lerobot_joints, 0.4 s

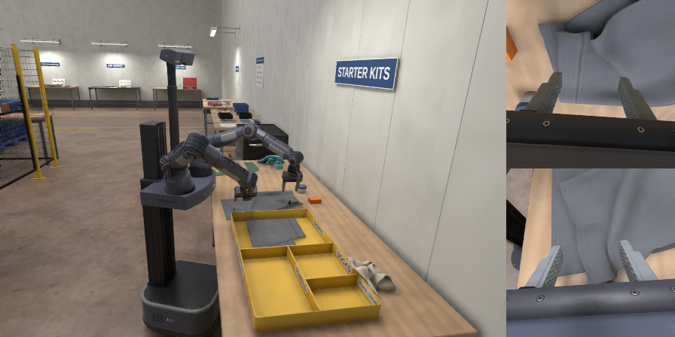R joints 34 50 36 101 -8 56 -110, 406 -114 939, -30 65 -70, 91 42 0, 70. L joints -13 74 -6 43 -31 82 -47, 625 147 919, -14 32 -94, -93 -37 1, 69. Torso joints 581. Base. Camera 786 -1609 1594, -21 93 -30, 97 22 2
{"right_j1.pos": 34.4, "right_j2.pos": 50.3, "right_j3.pos": 35.5, "right_j4.pos": 100.8, "right_j5.pos": -8.1, "right_j6.pos": 56.1, "right_j7.pos": -110.4, "right_grip.pos": 63, "left_j1.pos": -13.1, "left_j2.pos": 73.7, "left_j3.pos": -5.7, "left_j4.pos": 43.0, "left_j5.pos": -30.7, "left_j6.pos": 81.9, "left_j7.pos": -46.6, "left_grip.pos": 63, "t1.pos": 580.8, "forward.pos": 0.0, "left.pos": 0.0, "turn_left.pos": 0.0}

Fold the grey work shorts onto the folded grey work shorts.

{"right_j1.pos": 32.8, "right_j2.pos": 50.1, "right_j3.pos": 34.9, "right_j4.pos": 100.8, "right_j5.pos": -8.8, "right_j6.pos": 55.1, "right_j7.pos": -109.1, "right_grip.pos": 63, "left_j1.pos": -12.9, "left_j2.pos": 71.6, "left_j3.pos": -5.5, "left_j4.pos": 46.9, "left_j5.pos": -30.5, "left_j6.pos": 79.4, "left_j7.pos": -45.8, "left_grip.pos": 63, "t1.pos": 580.9, "forward.pos": 0.0, "left.pos": -0.1, "turn_left.pos": 0.0}
